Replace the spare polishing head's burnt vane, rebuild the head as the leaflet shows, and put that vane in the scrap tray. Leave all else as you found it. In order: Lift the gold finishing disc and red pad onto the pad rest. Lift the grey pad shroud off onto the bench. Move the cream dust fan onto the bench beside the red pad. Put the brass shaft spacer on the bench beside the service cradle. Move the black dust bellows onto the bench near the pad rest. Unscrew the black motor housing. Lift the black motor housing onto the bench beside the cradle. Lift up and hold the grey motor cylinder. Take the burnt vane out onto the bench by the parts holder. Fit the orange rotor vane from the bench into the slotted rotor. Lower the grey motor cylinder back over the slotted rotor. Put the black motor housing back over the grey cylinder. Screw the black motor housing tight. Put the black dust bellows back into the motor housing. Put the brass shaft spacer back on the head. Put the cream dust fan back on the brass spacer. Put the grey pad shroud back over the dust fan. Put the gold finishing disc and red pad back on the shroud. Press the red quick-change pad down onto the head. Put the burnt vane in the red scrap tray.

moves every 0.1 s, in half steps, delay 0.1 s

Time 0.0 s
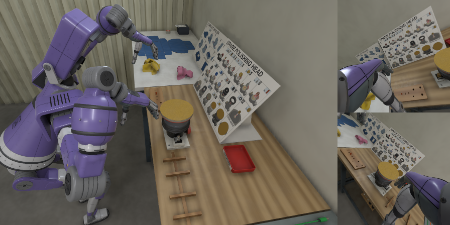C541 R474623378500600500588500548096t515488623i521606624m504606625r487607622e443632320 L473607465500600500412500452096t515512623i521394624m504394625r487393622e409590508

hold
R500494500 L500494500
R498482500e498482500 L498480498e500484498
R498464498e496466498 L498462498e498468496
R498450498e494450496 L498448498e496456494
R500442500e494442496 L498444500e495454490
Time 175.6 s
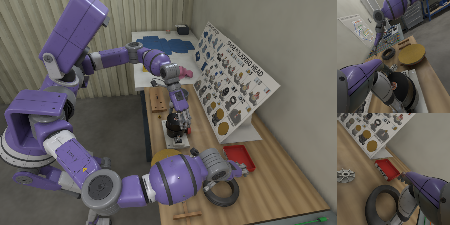C541 R552667342500600500587500550096t515466608i521628609m504629610r487629606e462624307 L512657413500600501444499583096t515512623i521396625m504394625r487393622e457611493

L498500500498398500500e510512483
L500500498498390500500t500497501i500503501m500504500r500503500
L502498498500386498500t500491501i500509500m500509500r500509500
L500500498500394498500t500488501i500511500m500513500r500511500
L500500500500432500500t500494501i500502500m500503500r500507499
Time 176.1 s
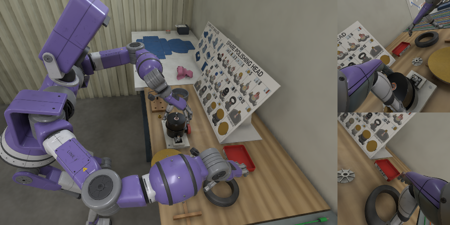C541 R552667342500600500587500550096t515466608i521628609m504629610r487629606e462624307 L512656413500600499400500505090t515507624i520403626m504400625r487399622e460610488

L500500500502472500500t500482503i500506502m500504501r500504500
Lt501468502i500515502m500506500
Lt502459500i500521502m500510500
Lt502456497i499523501m500511499
Lt502456497i499524501m500512500
L504502500500510500500t503455494i499527499m500514499r500502500
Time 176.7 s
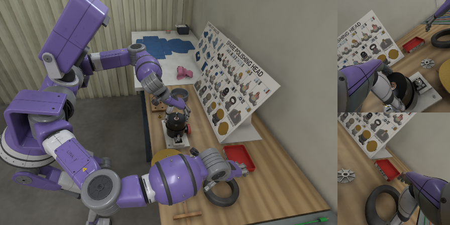C541 R552667342500600500587500550096t515466608i521628609m504629610r487629606e462624307 L511656413501600500401501484080t515500626i521405626m504404625r487405622e462609481

L504502500500552502500t503455495i499527500e485504538
L504502502500582500500m501513499
L504500500498564498500t495455494
L502500498498530500500t483457495i502525500m504511500
Lt476459495i504524500
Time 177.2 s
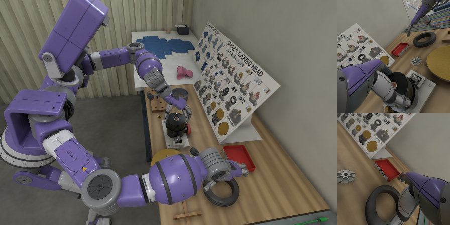C541 R552667342500600500587500550096t515466608i521628609m504629610r487629606e462624307 L512656413501600500402501520076t532498625i517406626m501407625r487407622e459610489

Lt473461496i505523501m504510500
R500504500 Lt486471499i503516501m502507500
R500516500 L507502509t498493501i498503501m500503500
R502532500502502502500 Lt505501500i498498500m499500500r500499500
R502542500 Lt504502500i498497500m499499500r500498500
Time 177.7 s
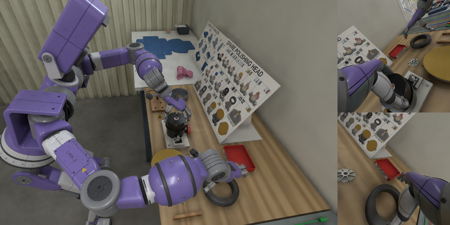C541 R552668341500600500587500550096t515466608i521628609m504629610r487629606e461624307 L511656412501600499403501524076t527498626i520407626m503405626r487407622e459611489

R502542502 Lt502501500i498497500m499498500r500497500
R500534500 Lt499500501i497497500m500497500r500497500
R500524500t500502503i500496503m500496503r500497503 L500498502t495505500i499494499m500492500r500491500
Rt500508507i500490508m500490508r500491507 L500480502t488509498i501493498m501490499r500489500
Rt500512509i500487510m500487510r500488509 L500460502t486510497i503493498
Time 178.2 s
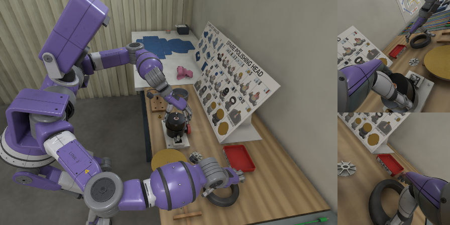C541 R552677341499600501587500549096t515466608i521628609m504629610r487629606e461628308 L512656413501600499403501525086t534503625i517402626m502403626r487404622e459611490

R500500500t500508506i500488509m500487509r500488509 L500440500t485507498i503496499m501496500e499464496
Rt500497497i500498501m500487507r500488508 L498432498t492503499e499456492
Rt500502500i500492503m500497500r500495504 L500426498t496500500i502499500
Rt500518508i499486505m500496499r500498501 L500428500m501500500
Rt501535513i499479506m500495498r500501499 L500444500
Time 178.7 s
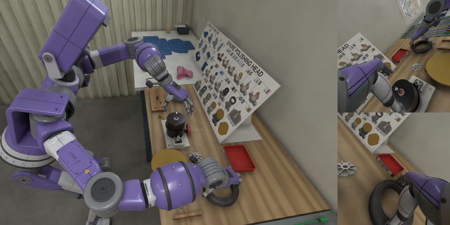C541 R552677342500600501587500549096t515469612i521617618m504614622r487612619e461628308 L512641413500600499403501525096t515513623i520395624m503394626r487394622e458602489

Rt501535512i499478506m500492501r500497501 L500458500
Rt501535510i499472508m500486504r501491503 L502476500
Rt501537509 L502488500
Rt500538509r501491503
hold
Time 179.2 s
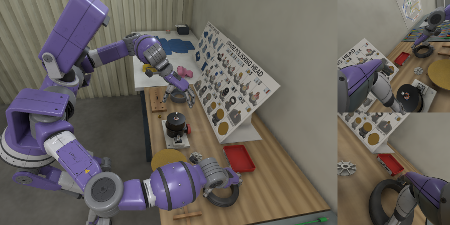C541 R552677341499600500587501549096t517476617i522614619m504614621r487612619e461628308 L512632413500600499403500525096t515513623i521394624m504394626r487393622e458598488

hold
Rt498537508r501491503
Lr500502500
Li501500500r500523500
Rt497536508i499472507m501487502r502490503 Li502500500m501500500r501553485
R500504500 Li502500500m502500500r503562454
Lr503540446
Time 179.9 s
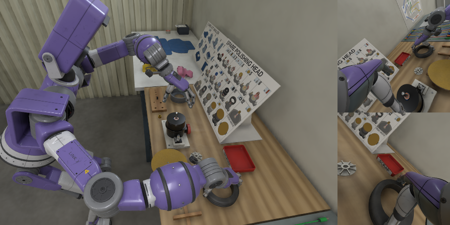C541 R552677341499600501587500549096t517477617i522615619m504614621r487612619e461628308 L512632413500600499403500525096t515513623i523396625m505394626r487434616e458598488

Rt496535508i498471507r502489503 Lr502513461
Lr500499487
Lr500500496
Lt500497501i501500500
R498494504t495535508m501487502 L493508509t500489502i500506501m500506500
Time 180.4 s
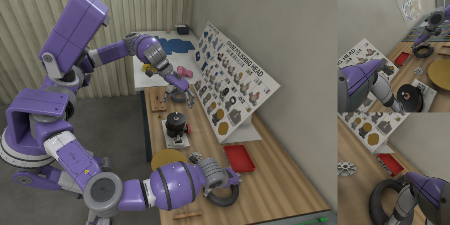C541 R552677341499600501587500549096t516476617i522615619m504614621r487612619e461628308 L512632413500600499403500525096t515512623i523396625m506394626r490459568e458598488

R495480507 L480522528502498500500t500483502i500511501m500512500
R487462525 L468538548i500509500m500511500
R474446549 L456552565500496500500t500490500m500511500e463526570
R463440570t495534508m502488502r502488503 L451564573500496500500t500491500i500506499m500512500e456530575
R456440575 L453566571500496502500t500490499i500509499m500512499e453532569
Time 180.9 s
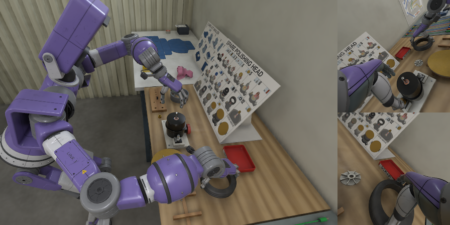C541 R548669349499600500587500549096t515476617i522615619m504614621r487612619e460625306 L505640424501600500403501523071t515494625i524408626m506408626r490460566e453602498

R454442577 L456570565500496502500t500489500i500510500m500512500
R454444581 L456576565t500491500i500510500m500512500
R453448583 L460580560502496500500t500492500i500512500m500511500
R453446585 L465586552502496500500t500497499i500503499m500502499
R451448587 L473580537t501482496i499509499m500508498r500500497
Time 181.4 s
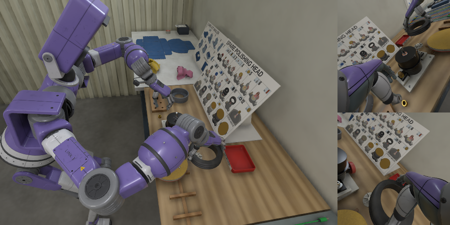C541 R537655369500600500587500549096t514476617i522615619m505614621r487612619e461621307 L494660440501600500402500520039t515480625i523425626m506427625r490460566e440612514

R453450585t497533508i497471507m501488502r502487504e525476527 L485562520500498502500t500498500i500503500m500502500r500499500e480526516
R451454585e528474534 L495538509t500491498i500507499m500506499r500500499
R451454585e530476538 L498520504500498500500t501482494i499513497m500511497r500499498
R451458587r502486504e533476546 L498508502t499505501i501499500m500498501r500500501
R449462590 Lm500495502
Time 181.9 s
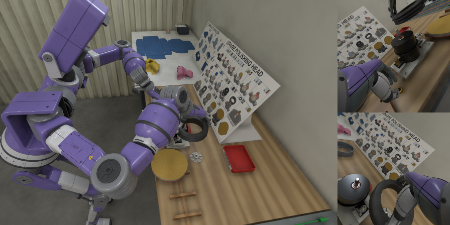C541 R524642391500600500587500549096t514476617i522614619m505614621r487612620e468616314 L491671444500600500402500519011t516462620i523436623m506436623r490459564e435619518

R449468590 Lt499516504i501492502
R451478589t497532508i497470507r502485504
R456496575
R469516553
R485522526
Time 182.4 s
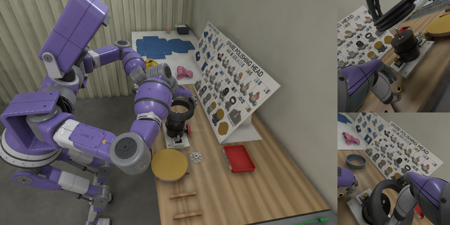C541 R513637411499600500587500549096t515476617i522614619m505614621r487611620e476612328 L491671445500600500402500518034t515478624i524428625m506429625r490459566e435619518

R495514509
R500506502
hold
hold
Rt497531508m500489502r503484504
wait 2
R500514500
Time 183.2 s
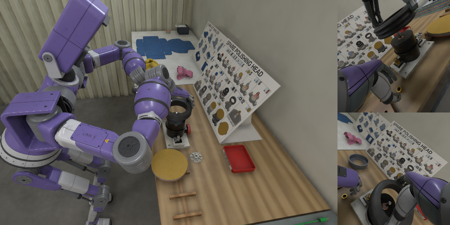C541 R511640415499600500587500549096t515476617i522614619m504614621r487611620e477613331 L491671445500600500402500518034t515478624i524428625m506429625r490459566e435619518

R500530500498500500500e499510494
R500544500e499514496
R500544500
R500540500
R500536500t495531507i498469507m501490501r503484504 L500502500
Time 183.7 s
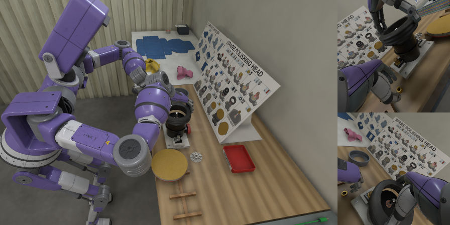C541 R511648415499600500587501549096t516476617i522614619m504614621r487611620e477616330 L491671445500600500402500518034t515478624i524428625m506429625r490459566e435619518

R500538500
R500542500
R500536500
R500524500
R500512500t494530507r503483504
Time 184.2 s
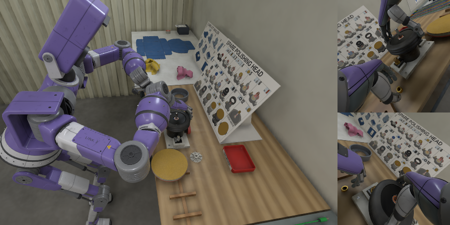C541 R511658415499600500587501549096t516476617i522614619m504614621r487611620e476622329 L491671445500600500402500518034t515478624i524428625m506429625r490459566e435619518

hold
hold
Rt496523507i498476506m501492501r503489503 L502516500
Rt498507503i499492503m500497501r501496501 L502532500
Rt500499500i500501500m500501500r500501500 L500534498
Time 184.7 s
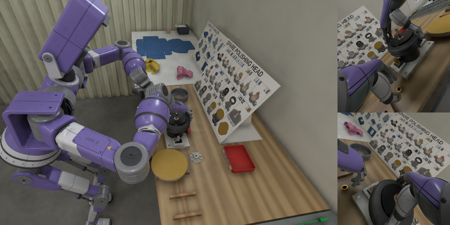C541 R511659415500600500587500549096t515476617i522614619m504614620r487611620e476622329 L491671445500600500402500518034t515478624i524428625m506429625r490459566e435620518

R500502500t499499499i500501499m500501499r500501499 L500524498
Rt500499499i500501499m500502498r500501499 L500514500
R500498500t502498498i500500499m500502498r500501499 L500508502t500496500i500503500m500503500
R500478500t498496496i500504496m500506495r501505496 Lt500494500i500505500m500505500
R500452500t498490489i499511490m500511491r501516487 Lt500494500i500505500m500505500
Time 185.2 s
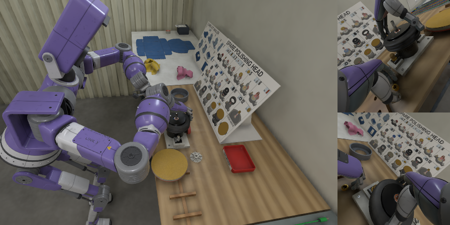C541 R511659415499600500587501549096t516473616i522618617m504617619r487614618e476622329 L491678444500600500402500518034t515478624i524429625m506429625r490459566e435623518

R500430500t498493492i499511491r501513489e505460507 Lt500494500i500505500m500505500
R500420500t500497496i499506495e505452509 Lt500495500i500505500m500505500
R500430500i500501500r500503497 Lt500495500i500505500m500505500
R502446502 Lt500495500i500505500m500505500
R500472502t500501501 Lt500495500i500505500m500505500
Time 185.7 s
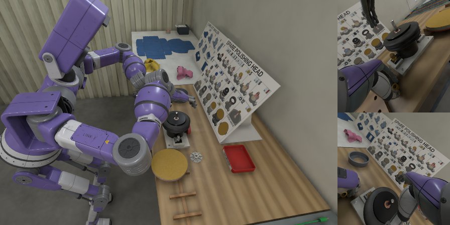C541 R511643414500600500587501549096t515465607i521628608m504628610r488628607e477614330 L491678445500600500402500518016t515469625i524437625m506437625r490459566e435623518

R500484500 Lt500495500i500505500m500505500
Lt500498500i500502500m500501500
Lt500493498i499502499m500502499r500500499
Lt501490497i499503499m500503498r500500497
hold
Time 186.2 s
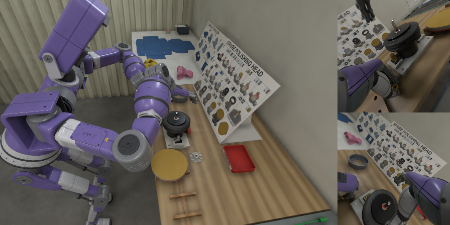C541 R511639415499600500587501549096t515466608i521628609m504628610r488629606e477612331 L491678444500600500402500518012t515468625i524441626m506441626r490459566e435623518

Lt501490497i499506498m500505498r500500497
Lr500500497
hold
Lr500500497
hold
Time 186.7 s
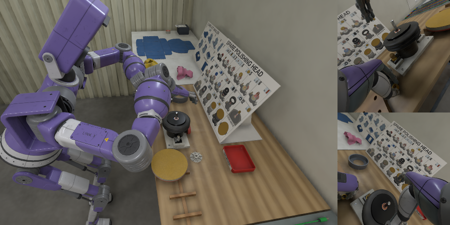C541 R511639415499600500587501549096t515466608i521628609m504628610r488629606e477612331 L491678444500600500402500518010t515466625i524441626m506441626r490459562e435623518

Lr500499497
hold
Rt500502502i498497503m500493503r500498501
Rt501508507i497490508m499461506r499481507
Rt501514512i495483513m500429489r500435502
Rt500518512i496481511m502430470r501420476
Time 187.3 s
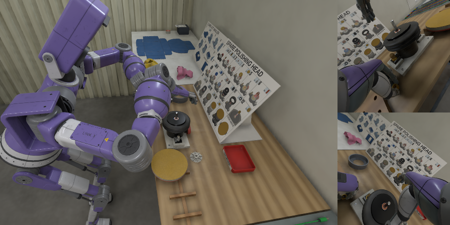C541 R511639415499600500587501549096t515468610i520625612m504616614r488624608e477612331 L491678444500600500402500518010t515466625i524441626m506441626r490458558e435623518

Rt500515508i497486507m503456463r503436453
hold
hold
Rm500498494r501499494
Rt500502501i500499500r500500498
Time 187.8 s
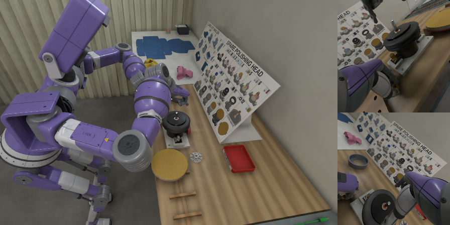C541 R511639415499600500587501549071t516488623i515602625m506545578r490540568e477612331 L491678444500600500402500518010t515466625i524441626m506441626r490458558e435623518

R507508491t500512502i500494501 L502488498
R517520474t500517501i500489500 L502470498
R532536454500498500500 L507442489
R542548441t499510499 L517418474e526454483
R547556431t499510500i499494499 L527408457e542444467
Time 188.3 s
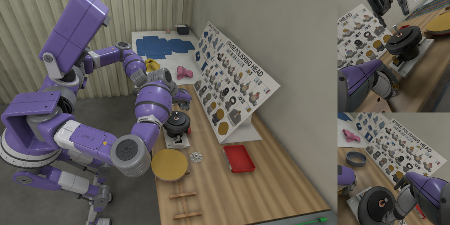C541 R515643410499600500587501549049t516503624i515590626m506544574r490540566e475614327 L492672444500600500402500518010t515466625i524441626m506441626r490458558e436620518

R547560427i500489500 L537404446
R549562427502498500500t500506500i500494500 L542410437
R547562431t500504500i500495500 L547418431
R547562431500498498500t500501500i500498500 L549424425
R544564435t500505500i500493500m500500498r500501498e477520473 L552432420e548456417
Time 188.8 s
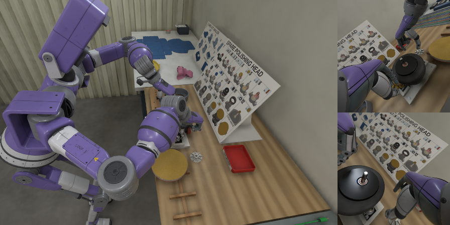C541 R527658392499600500586501551034t515514624i515582625m506544574r490540566e468622315 L501649430500600500402500518010t515466625i524441626m506441626r490458558e449608505

R537556446t500499500i500499500m501500500r500501500e482514480 L547456429
R525546463t500504500i500495500m500500499r500500499e489510489 L539484444
R515528480t500499500i500501500m500500501r500499501 L522506468
R507514493 L510508487
R502506498m500500501r500500501 L502504498
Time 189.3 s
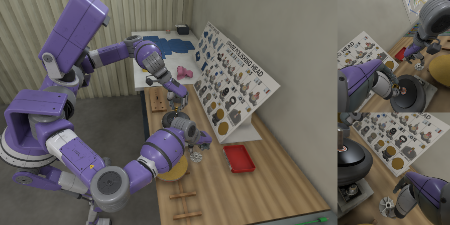C541 R535671380500600500586500551028t515517624i515576625m506544573r490540565e464626311 L511640414499600501402499518010t515466625i524441626m506441626r490458558e458601488

L500502500
hold
L500502500
hold
hold
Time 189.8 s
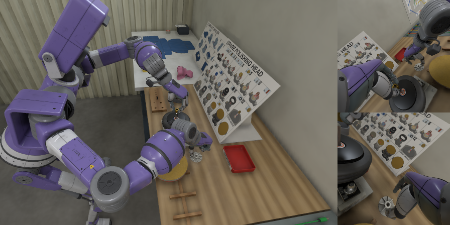C541 R535672380500600500586500551031t515515624i515578625m506544574r490540566e464626311 L511641414500600500402500518010t515466625i524441626m506441626r490458558e458602488

hold
L500504500496500500500
L498508500494500501500
R500500500 L498514502
L500518502
L500530500
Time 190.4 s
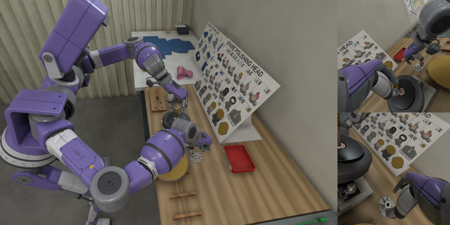C541 R535672380500600500586500551031t515515624i515578625m506544574r490540566e464626311 L511643414499600498402500518010t515466625i524441626m506441626r490458558e458603489

L498540498
L500536500
L500526500
L500514500
hold
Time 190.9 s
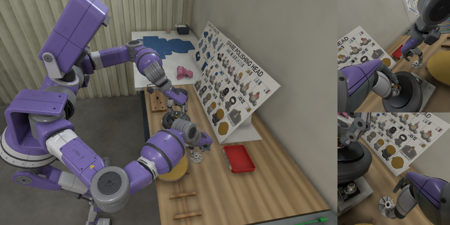C541 R535672380500600500586500551031t515515624i515578625m506544574r490540566e464626311 L511650414500600498402500518010t515466625i524441626m506441626r490458558e458608490

L500502500
hold
hold
R495514495 Lt500495499i500502499m500503499
R491528493500502500500 Lt499500500i500501500m500501500
R491532493 Lt500501500i500499500m500499500
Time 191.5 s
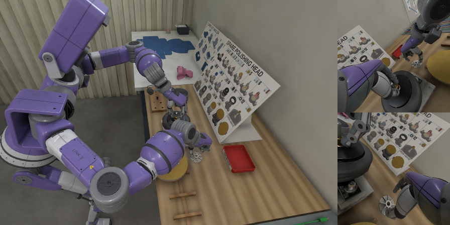C541 R534673379500600500586500551031t515515624i515578625m506544574r490540566e464626311 L511651414500600498402500518011t515466625i524441626m506441626r490458558e459608490

R498522498 Lt500502500i500498500m500498500
R500514498 Lt500502500i500497500m500497500
R500508500t501503500i500497500 L500498500t500503500i500497500m500497500
Rt501505500i500495500 L500476500t500509500i500493500m500491500r500501503
Rt500505500i500495500 L500452500t500511500i500491500m500488500r500501505
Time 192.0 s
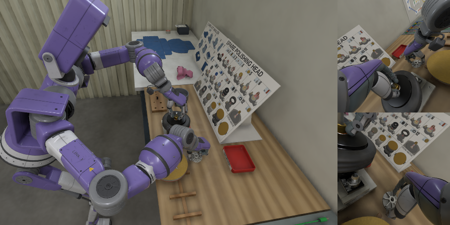C541 R534678379500600500586500550029t515516624i515577625m506544574r490540566e463629310 L511651414499600498402500518017t515469625i524437626m506438626r490458558e459608490

Rt500504500i500495500 L500442500t500508500m500492500r500501506e499466496
Rt500504500i500495500 L500450500t500503500r500500505e496470498
Rt500504500i500495500 L500468500e499480496
Rt500504500i500495500 L500482500r500500502
Rt500503499i500496499
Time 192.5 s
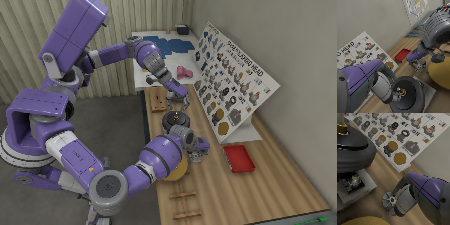C541 R534678379500600500586500550021t515521625i515571626m506544574r490540566e463629310 L511639414499600498402500518035t515478625i524429626m506428626r490459565e458602489

Rt501507498i501492498m500500498r500500498
Rt501511498i502488497m500500497r500500497
Rm500500497 Lm500501500
Rm500500497r500500497
Rm500500497r500500497
Rm500500497
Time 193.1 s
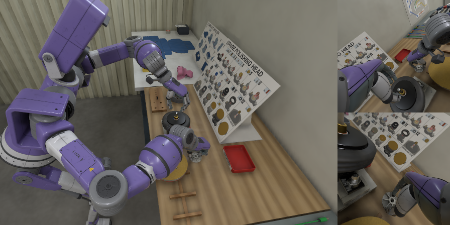C541 R534678379500600500586500550021t515521625i516571626m506544571r490540563e463629310 L511639414499600498402500518034t515478625i524429626m506429626r490460566e458602489

Rm500500497r500500497 Lt500506501i500491500m500496500r500500501
Lt499525500i500471497m500481500r499498515
Rm500500497r500501497 Lt499543493i498456490m499462495r497475542
Lt501546485i497454483m498455488r497439546
Rm500500497r500501498 Lt500535482i497470485m498462485r498413521
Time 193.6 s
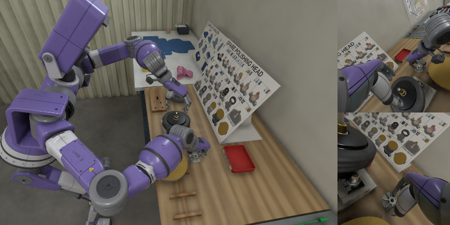C541 R534678379500600500586500550021t515521625i516571626m506544566r490541559e463629310 L511639414499600498402500518079t514501625i524402623m506410625r489457584e458602489

Lt499518487i499484489
Lt500507493m499488492r501466489
Rm500501499r500501499 Lt501503497i500498498r501490494
R500498500 L501502504t501497503i500503503m500503503r500502502
R500484500 L503506525i500505505r500505504
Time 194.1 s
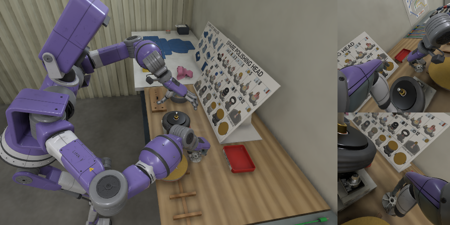C541 R534678379500600500586500550021t515521625i516571626m506544563r490542556e463629310 L511639414499600498402500518096t514536607i521370607m504370609r487370605e458602489

R498464502 L506514551t500496504
R495436509 L508522580t500496503i500505504m500505504r500504504
R487416521 L510530598i500505504r500503503e459522570
R480406534e515462510 L509530606502500498500t500497502e451520569
R470410545e518460516 L509532606t500497501i500502501e449522566
